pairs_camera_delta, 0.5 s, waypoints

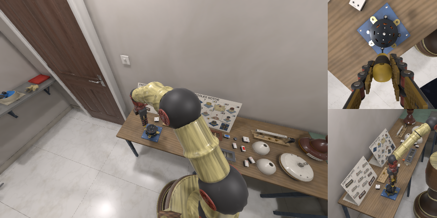R -159 97 858, -1 65 76, 60 62 -52, 31. Base. Camera 958, 0 -64 -77

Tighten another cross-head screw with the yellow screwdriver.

position x=+0 y=+2 z=+4 rotation rx=+0.3 ry=-11.1 rz=-13.0 grip=-9 | base forward=+0 left=+0 turn_left=+0.0
